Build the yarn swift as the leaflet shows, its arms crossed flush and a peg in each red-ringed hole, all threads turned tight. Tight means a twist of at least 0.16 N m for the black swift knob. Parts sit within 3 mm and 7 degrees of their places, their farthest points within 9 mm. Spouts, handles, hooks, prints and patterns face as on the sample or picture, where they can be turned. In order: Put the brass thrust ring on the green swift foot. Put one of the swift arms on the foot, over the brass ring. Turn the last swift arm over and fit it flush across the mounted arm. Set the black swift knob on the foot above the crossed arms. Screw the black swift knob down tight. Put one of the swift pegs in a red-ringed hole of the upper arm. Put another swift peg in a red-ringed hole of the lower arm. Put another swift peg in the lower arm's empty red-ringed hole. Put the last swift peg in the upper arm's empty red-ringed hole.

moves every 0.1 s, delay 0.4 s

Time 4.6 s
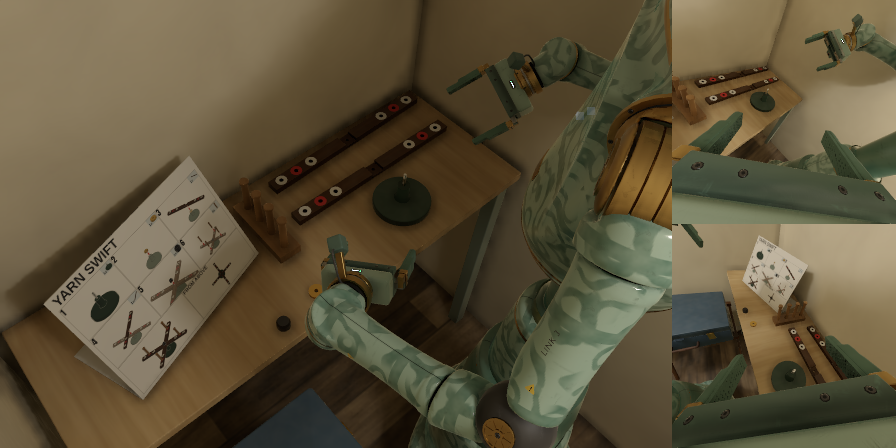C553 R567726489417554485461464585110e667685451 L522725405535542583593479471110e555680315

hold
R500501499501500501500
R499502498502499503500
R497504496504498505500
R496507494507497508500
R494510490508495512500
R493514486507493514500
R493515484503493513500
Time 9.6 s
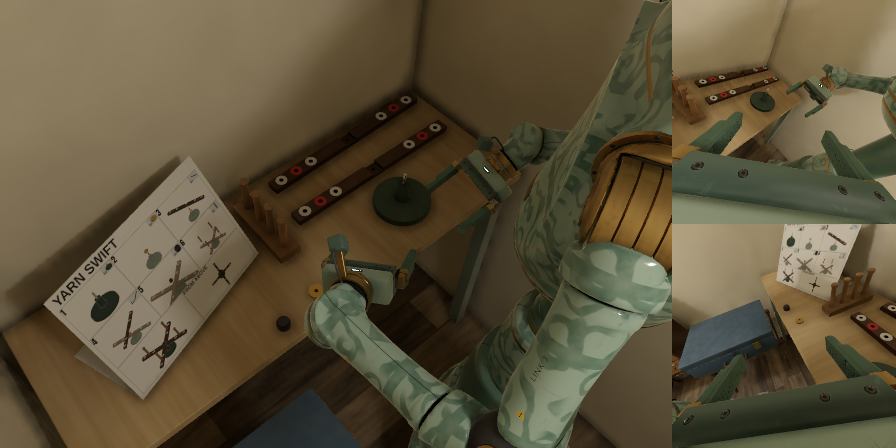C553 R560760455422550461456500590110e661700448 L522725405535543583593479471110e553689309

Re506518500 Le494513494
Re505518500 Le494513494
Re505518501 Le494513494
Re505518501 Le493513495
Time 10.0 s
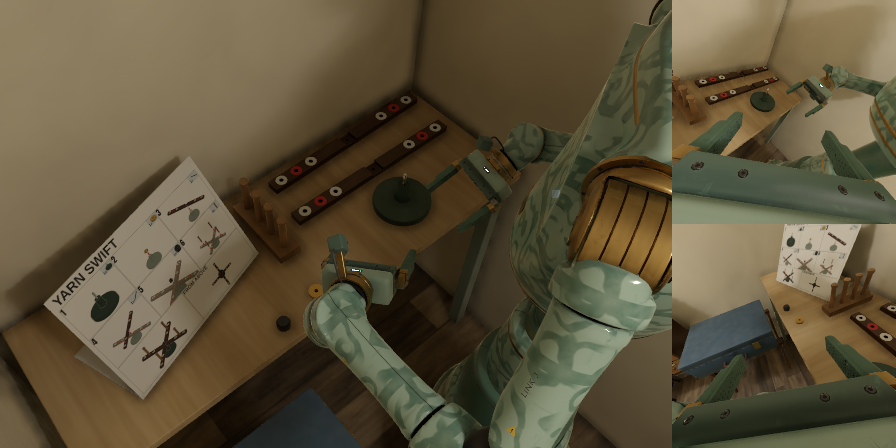C553 R560760455422550461456500590110e664708447 L522725405535543583593479471110e551695306

Re504518501 L500499500e493513495
R500500500e503519501 Le493513495
Re503519501 Le493512495
Re503519501 Le493512496
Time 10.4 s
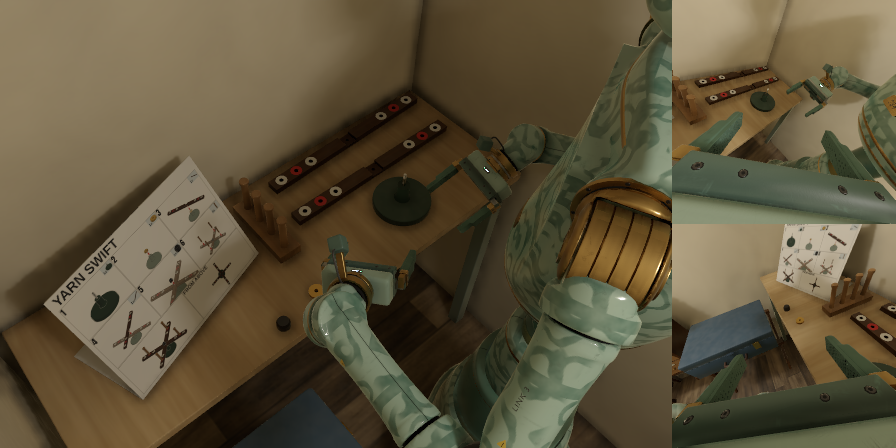C553 R560760455422550461456500590110e667716447 L522725404535543583593479471110e549701303

Re502519502 Le493512496
R501500499e502519502 L500500500e493512496
Re501519502 Le493512496
R500500500e500517502 Le493511497
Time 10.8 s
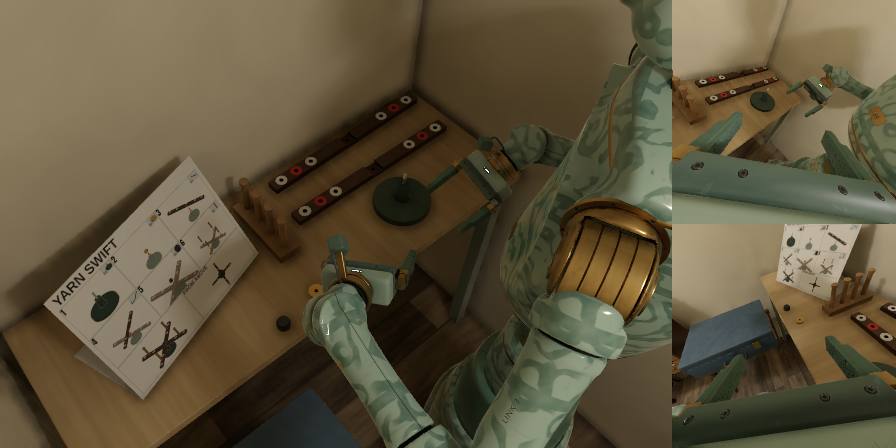C553 R560760455422550461456500590110e668724448 L522725405535543583593479471110e545706301

Re500514503 Le495508498
R500500500e500511502 Le496506498
Re500509501 Le497505499
L501501500
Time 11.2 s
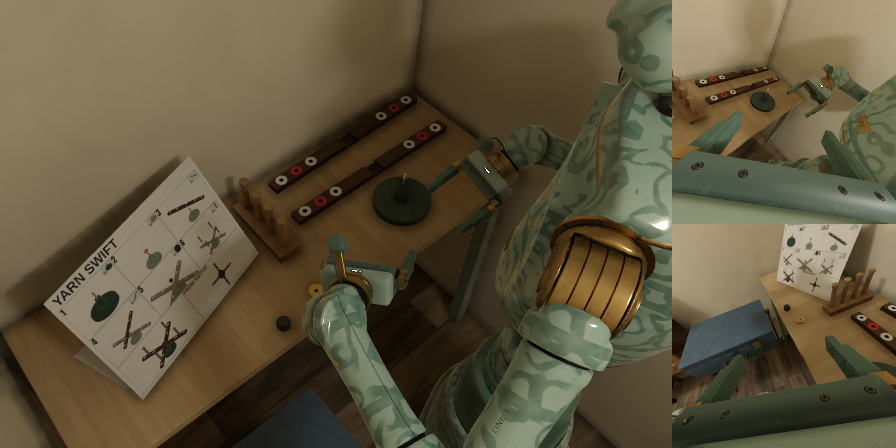C553 R560760455422550461456500590110e669732448 L522725405535543583594479471110e542711300

R500501500e500505501 Le499503499
Re500504501
hold
hold
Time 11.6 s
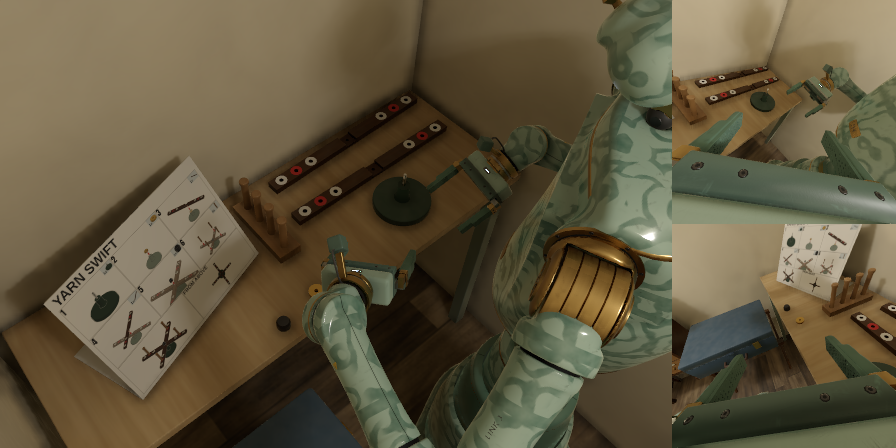C553 R560760455422550461456500590110e669737449 L522725405535543583593479471110e540714299

hold
B500500498
B502500490
B504500477
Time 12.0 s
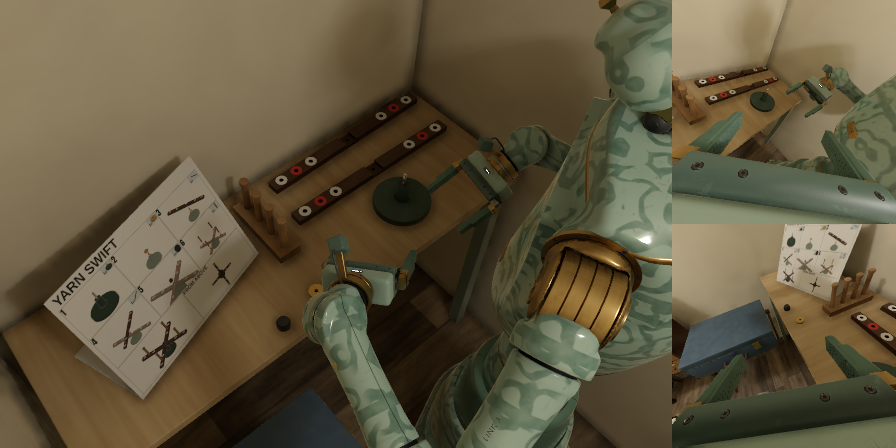C553 R560760455422550461456500590110e669739449 L522725405535543583593479471110e539715298

B506500462
B508499450
L500500500 B510499441
B511499433
R500500500 B512499427
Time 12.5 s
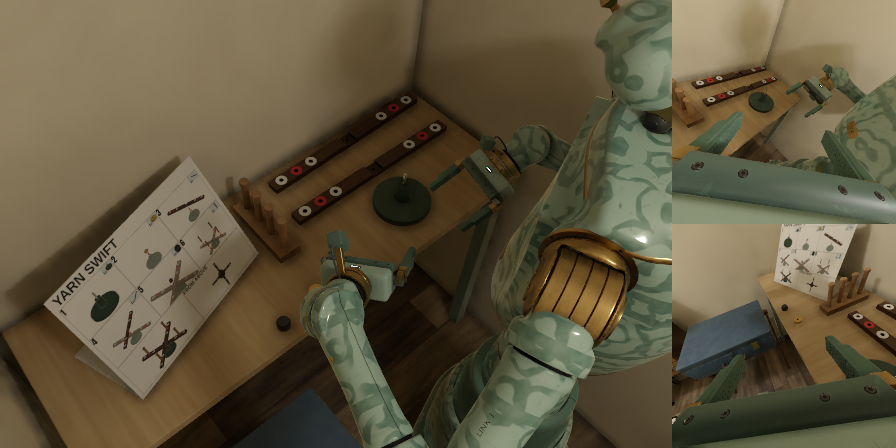C553 R561760457421550464458500591110e670739448 L522725408538543582592479468110e536715301

B512499425
B512499426
B511499430
B511499435
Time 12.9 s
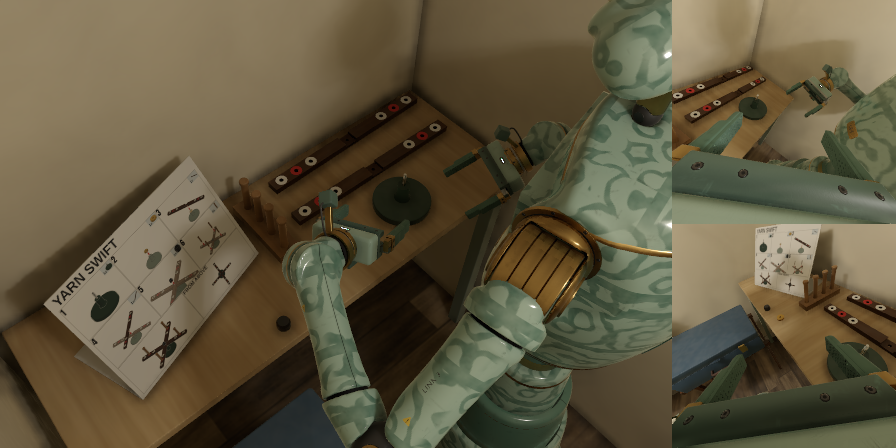C553 R569760468416550478475500597110e675739440 L521725426551543574586479453110e517715318

B509499443
B508499454
B506500467
B503500481
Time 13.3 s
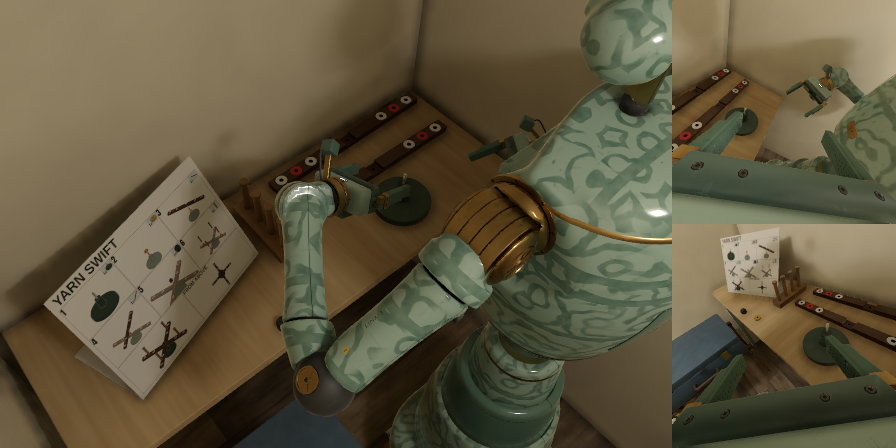C553 R581760479413550497497500600110e678739428 L525725448567543561573479435110e497715344

B501500492
B501501490
B503502477
B506503462
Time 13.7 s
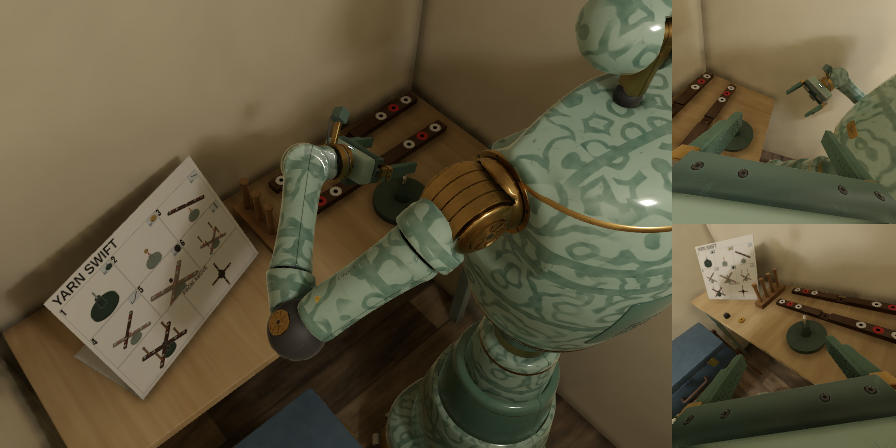C553 R590760485414550509511500599110e679739420 L531725463575543551563479425110e488715364

B508504450
B509505440
B510505432
B511506427
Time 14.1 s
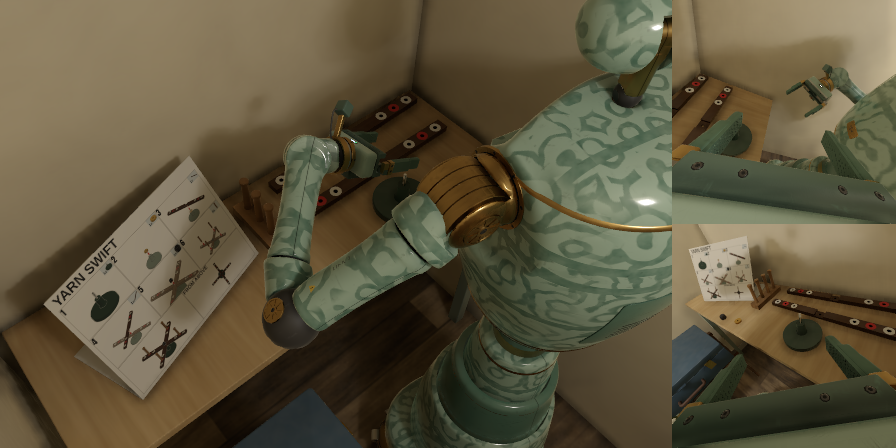C553 R593760485414549513515500599110e679739418 L533725466577543548560479423110e485715369

B511506426
B511506428
B510505432
B509505438
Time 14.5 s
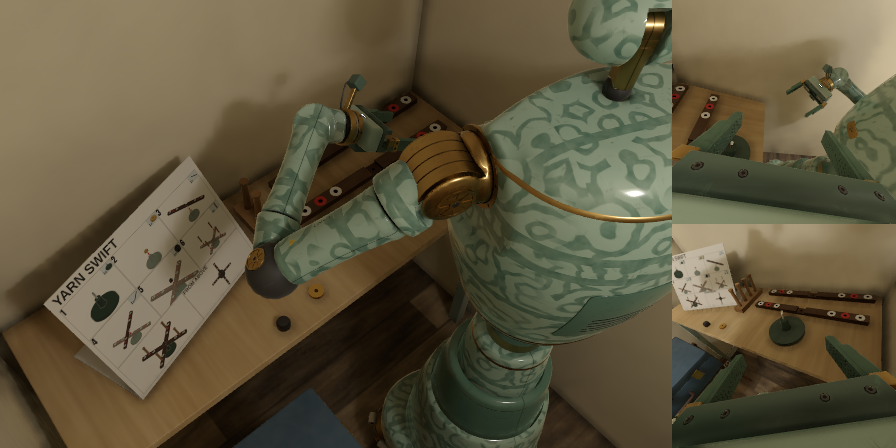C553 R603760489418550528532500595110e676739407 L540725480584543534545479413110e477715393

B507504447
B506503460
B504502474
B502501488
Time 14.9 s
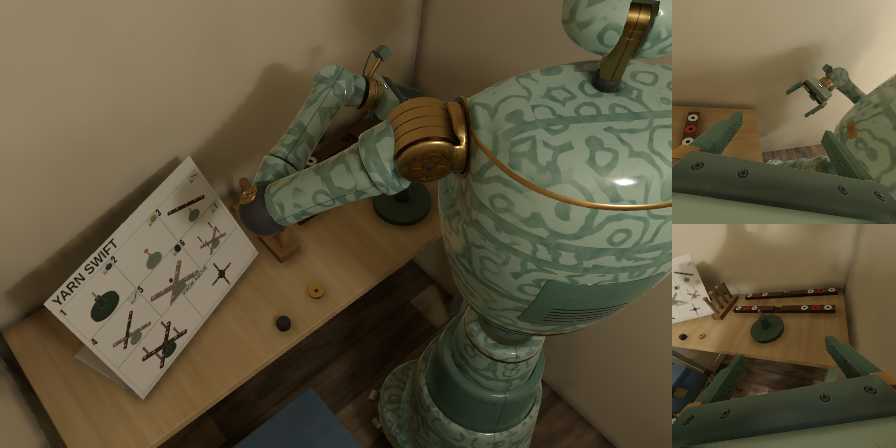C553 R616760491426550545552500585110e669739395 L553725495589543515526479406110e473715424

hold
hold
hold
hold
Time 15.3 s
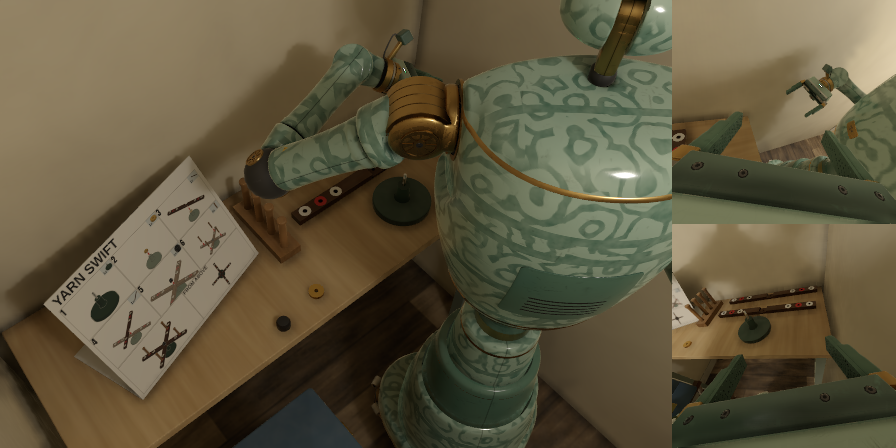C553 R624760490432550554562500578110e665739388 L562725503590543503513479403110e473715442

L499501499501502500460
L499502497502505500460
L498504494504508501463
L496507493506511502500
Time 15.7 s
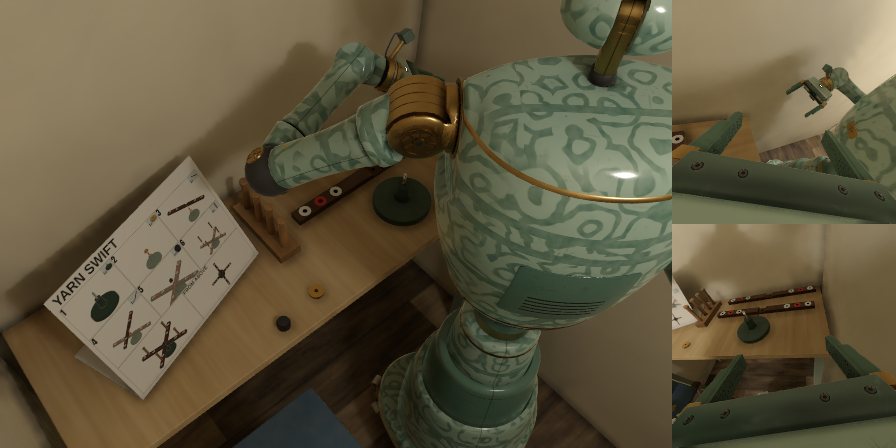C553 R624760490432550554563500578110e665739388 L562725503590543503513479403110e473715443

L495509491507514502500
L494509490507516502500
L494509490508517502500
L494510489508517502500e504502509
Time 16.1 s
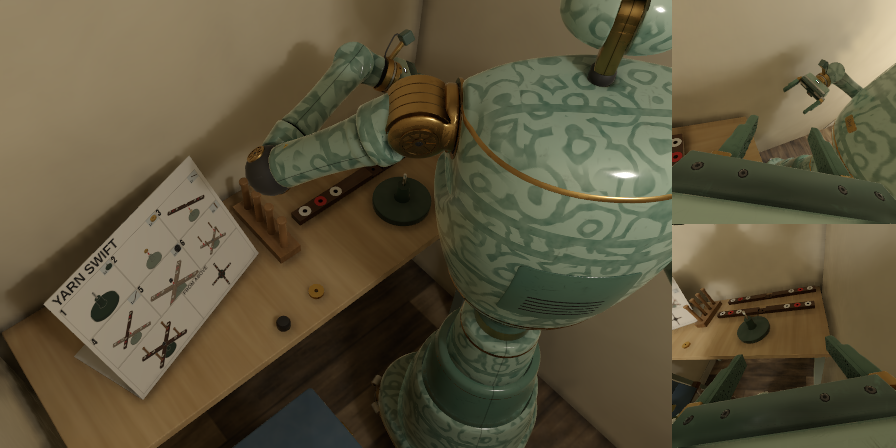C553 R624760490432550554563500578110e665739388 L562726502590543498506482402070e473715443

L493510489508517502500
L493510490508517502500
L492511489508517502500
L491512488508517502500
